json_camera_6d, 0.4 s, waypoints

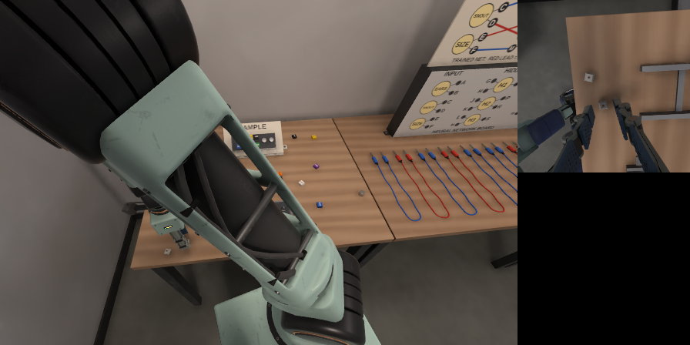R -220 188 652, 0 65 76, -31 -72 61, 36. Base. Camera 665, 0 -64 -77
{"arm": {"position": [-0.220, 0.188, 0.652], "rotation": [-0.950, 0.239, -0.203, -0.313, -0.725, 0.614], "gripper": 0.036}, "base": [0.000, 0.000, 0.000]}

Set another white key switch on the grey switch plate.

{"arm": {"position": [-0.221, 0.201, 0.666], "rotation": [-0.950, 0.239, -0.201, -0.312, -0.727, 0.611], "gripper": 0.036}, "base": [0.000, 0.000, 0.000]}
